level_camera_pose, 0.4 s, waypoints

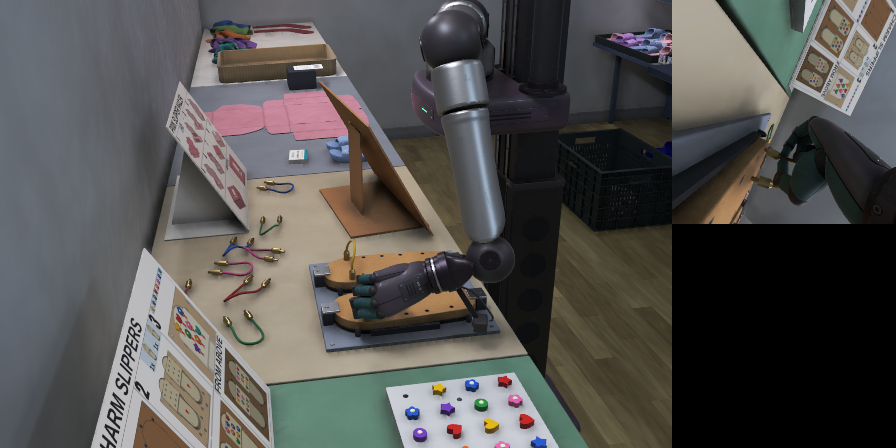R 10 626 1047, -67 37 64, -68 4 -73, 0, tips 18 36 106, 19 51 108, 6 44 72, -10 40 63, -21 39 57. Base. Camera 689, -2 42 91, 100 4 0
R503657512433537564432504427000t500500500i500500500m500500500r500500500l500500500 B500500500

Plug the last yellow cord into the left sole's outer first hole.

R503658512t501512494i502489493m500500495r500500495l500501496
